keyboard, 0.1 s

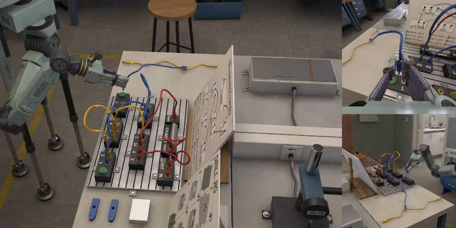R -201 1055 1330, 86 50 14, 17 -1 -99, 12. Base. Camera 1199, -1 68 73, 100 2 0

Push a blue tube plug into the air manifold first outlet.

> d15 f4 s13 i1 l5 x12
